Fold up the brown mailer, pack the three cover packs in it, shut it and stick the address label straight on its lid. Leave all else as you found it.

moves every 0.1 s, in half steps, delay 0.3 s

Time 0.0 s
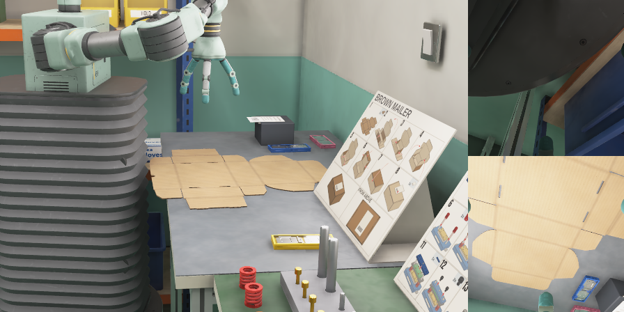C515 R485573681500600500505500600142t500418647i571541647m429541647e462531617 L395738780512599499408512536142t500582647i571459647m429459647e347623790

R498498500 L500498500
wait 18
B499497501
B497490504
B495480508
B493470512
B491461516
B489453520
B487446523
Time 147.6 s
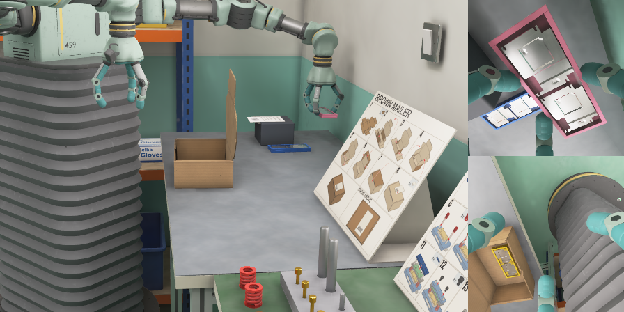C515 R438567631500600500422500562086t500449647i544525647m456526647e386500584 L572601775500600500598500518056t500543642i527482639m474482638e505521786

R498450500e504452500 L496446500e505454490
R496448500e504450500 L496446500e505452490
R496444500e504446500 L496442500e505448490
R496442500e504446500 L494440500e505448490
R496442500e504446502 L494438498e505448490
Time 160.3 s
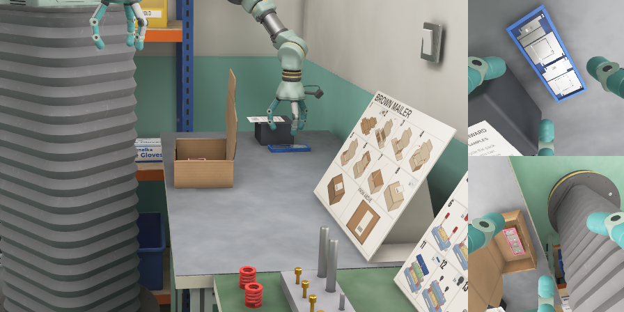C515 R438536631500600500422500562086t500449647i544525647m456526647e386470584 L546613755500600500518500402085t500551647i543475647m456475647e503506785

hold
hold
L496496498
hold
L496494498
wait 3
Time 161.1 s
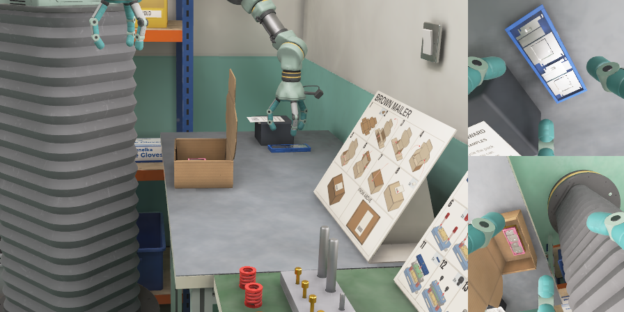C515 R438536631500600500422500562086t500449647i544525647m456526647e386469584 L546613755500600500518500402085t500551647i543475647m456475647e503505785

L496516500t500507500i506497500m494497500
L496534500
L496544500t500505500m495497500
L498542502
L496536502
L496532502
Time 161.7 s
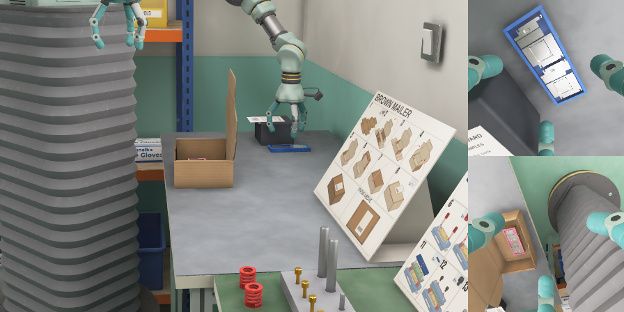C515 R438536631500600500422500562086t500449647i544525647m456526647e386470584 L546617754500600500518500402096t500556647i548472647m452472647e503509782

L496528500
L496526500
L496516500
hold
hold
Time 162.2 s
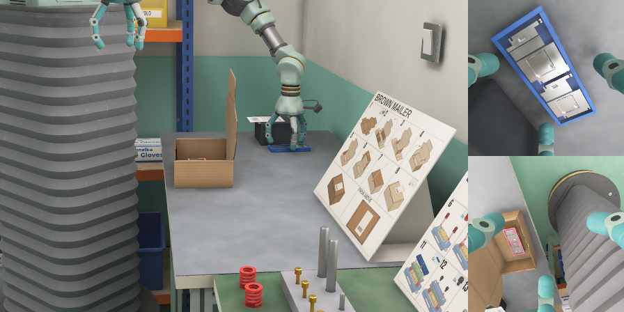C515 R438536631500600500422500562086t500449647i544525647m456526647e386469584 L546625755500600500518500402098t500557647i549472647m450472647e503515779

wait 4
L498498502
Li501499500
hold
hold
Lt500491500i493504500m508504500
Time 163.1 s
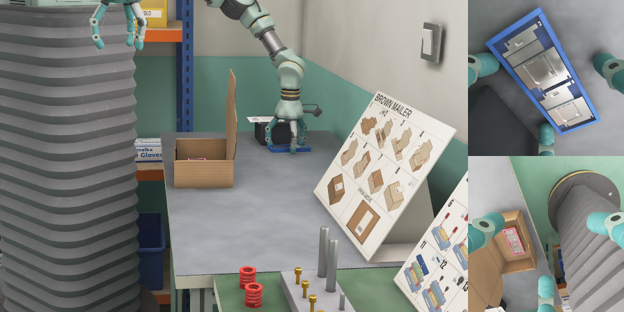C515 R438536631500600500422500562086t500449647i544525647m456526647e386469584 L546627755500600500518500402098t500557647i549472647m450472647e502517778

Lt500488500i489506500m511506500
hold
Lt500491496i489506496m511506497
Lt500490491i490506491m511506493
Lt500490489i494503494m509504492
Lt500497499i501500502m505503494
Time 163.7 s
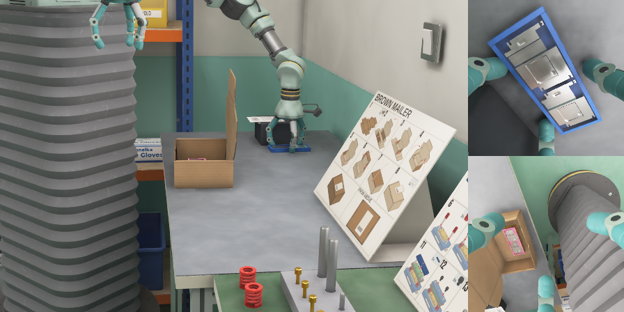C515 R438536631500600500422500562086t500449647i544525647m456526647e386469584 L546627755500600500518501402078t500546647i541477646m457476646e502517778

Lt500501505m504504494
L496494500t500495502i495505498m503504501
Lt500489497i489508494m506505501
Lt500485494i487509492m508506500
Li492508496m509507498
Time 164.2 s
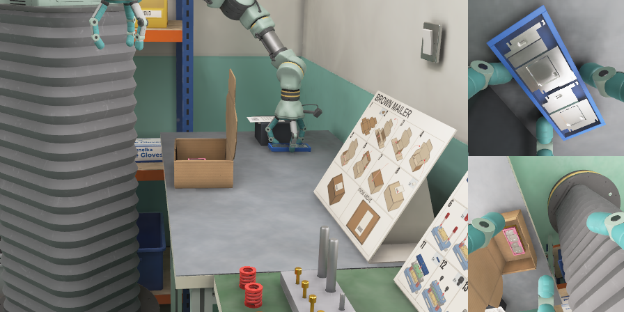C515 R438536631500600500422500562086t500449647i544525647m456526647e386469584 L546627755500600500518500402065t500543644i535479643m469480637e502517778

Lt500488496i493507497m507508497
Lt500489497i496507499m504508498
Li497508498
hold
Li496507498m504507499
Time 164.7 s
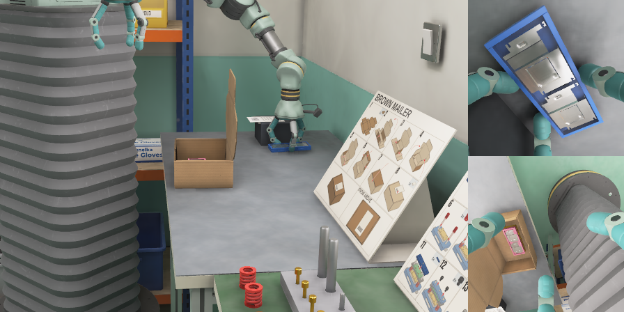C515 R438536631500600500422500562086t500449647i544525647m456526647e386469584 L546627755500600500518500402055t500541642i526480638m474480639e502517778

hold
hold
hold
L496484498
L496466498
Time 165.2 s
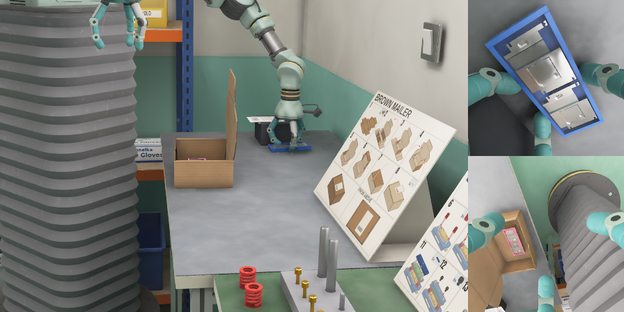C515 R438536631500600500422500562086t500449647i544525647m456526647e386469584 L546627755500600500518500402054t500542642i525481638m475481639e502517778

L498428494
L497394490
L493368486500496500500e504406542
L481362481500490500500
L465362472500480500500
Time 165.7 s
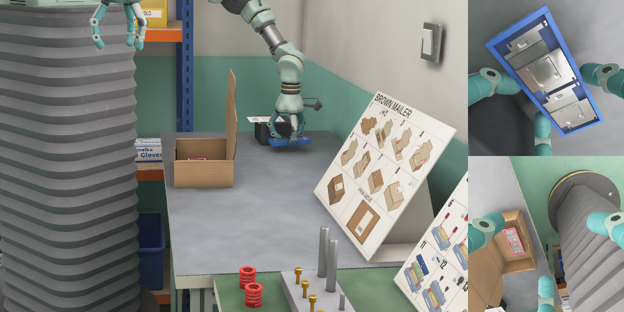C515 R438536631500600500422500562086t500449647i544525647m456526647e386470584 L546620754500600500518500402054t500542642i525481638m475481639e503513781

L450366463500470502500
L434370456500458502500
L425374450500452502500
L417378445500446500500
L415378443500444500500
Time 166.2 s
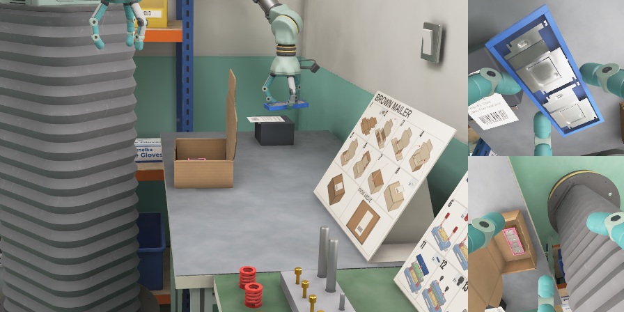C515 R438536631500600500422500562086t500449647i544525647m456526647e386469584 L540590748501600500532500405054t500542642i525481638m475481639e502493793

L413380441500444502500i498506499m503507498
L409384439500444502500
L402398431502444502500e516462469
L394416422502444502500e525460451
L389442412500446502500
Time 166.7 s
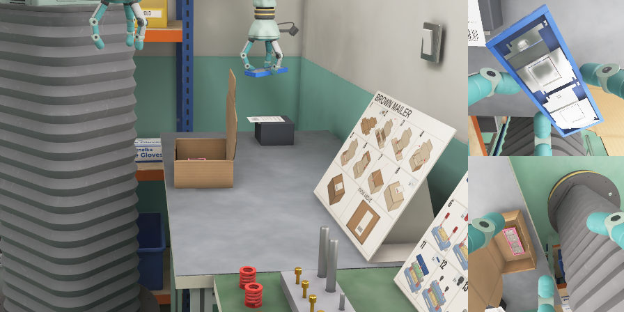C515 R438536631500600500422500562086t500449647i544525647m456526647e386469584 L522563736501600499568499426054t500542642i525481638m475481639e498484800

L383466406500448502500
L379484399500450502500
L379496397500450502500
L385510398500452502500
L393526400498456502500
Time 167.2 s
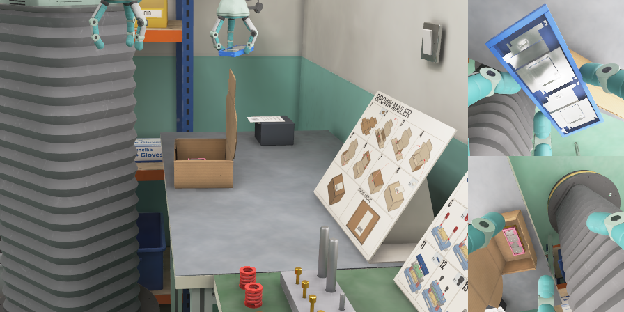C515 R438536631500600500422500562086t500449647i544525647m456526647e386470584 L498548718501600500592499460054t500542642i525481639m475481639e503477789

L415556411498462502500e518550359
L438584425498468502500e508566382
L469608442500476502500m503508497
L490620455500484500500
L504624466498490500500
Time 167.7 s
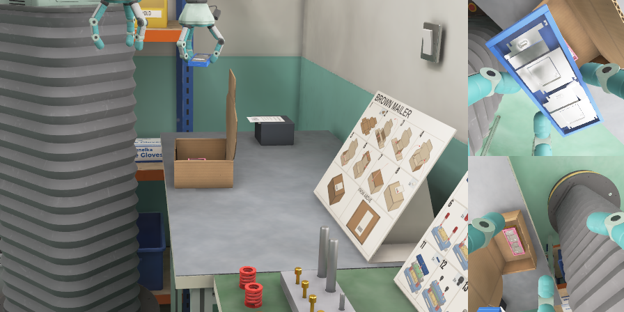C515 R438536631500600500422500562086t500449647i544525647m456526647e386469584 L474557694500600501600500496054t500542642i525481639m475481639e511484752

L508624470498492500500
L509622474498492500500
L507618476498492498500e481576473
L505612482
L503602488
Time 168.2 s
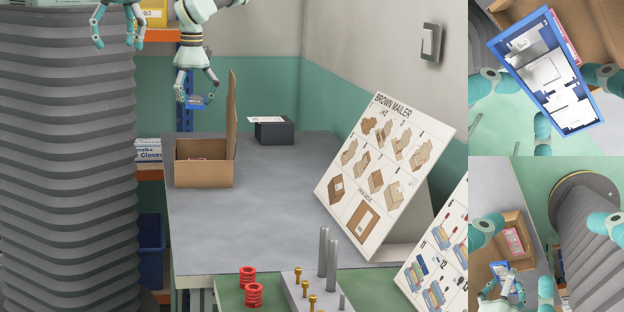C515 R438536631500600500422500562086t500449647i544525647m456526647e386469584 L474582686499600501600501505054t500542642i525481638m475481638e510500742

L500568496
L500530500
hold
hold
hold
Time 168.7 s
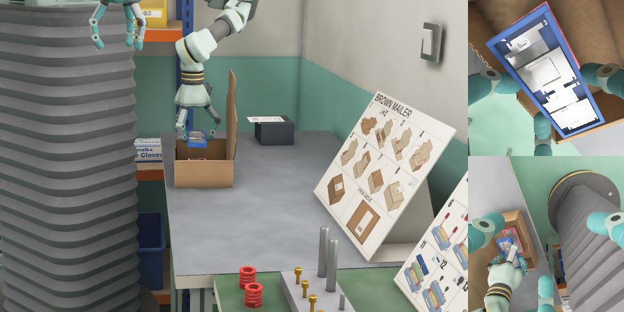C515 R438536631500600500422500562086t500449647i544525647m456526647e386469584 L475605682500600501600500508054t500542642i525481638m475481638e505516738

hold
L498526502
L498552502
L496566502
L498556500
L498544502i498507498m502508498
